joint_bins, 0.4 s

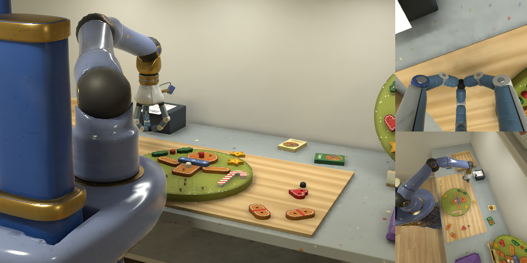R joints -41 73 -49 55 51 69 139, 637 225 51, 0 0 -100, -76 -65 0, 12, tips 0 -14 132, 12 7 132, -12 7 132. Torso joints 542. Base. Camera -1008 -715 650, 86 41 -30, 43 -90 2

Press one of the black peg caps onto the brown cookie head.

125 98 130 197 125 102 74 0 128 128 128 128 128 128 128 128 128 128 128 128 128
